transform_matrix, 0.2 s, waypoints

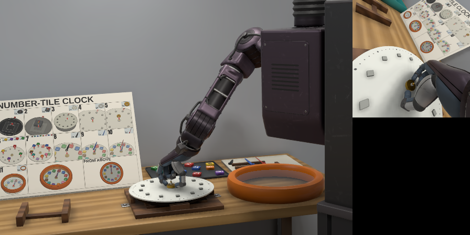R 500 -3 819, -1 0 -100, 99 15 -1, 16, tips 15 20 91, 14 59 92, 5 37 60, -8 34 52, -18 32 47. Base. Camera -662 994 1276, 74 -65 -17, -67 -74 -4
matrix: -0.149 0.989 -0.008 0.500 0.989 0.149 -0.003 -0.003 -0.002 -0.008 -1.000 0.819; gripper: 0.016; thumb: 0.015 0.020 0.091; index: 0.014 0.059 0.092; middle: 0.005 0.037 0.060; ring: -0.008 0.034 0.052; little: -0.018 0.032 0.047
base: 0.000 0.000 0.000

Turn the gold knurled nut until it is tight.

matrix: -0.826 0.564 -0.004 0.501 0.564 0.826 0.001 -0.003 0.004 -0.001 -1.000 0.819; gripper: 0.017; index: 0.014 0.060 0.092; middle: 0.005 0.037 0.062; ring: -0.008 0.033 0.054; little: -0.017 0.032 0.048
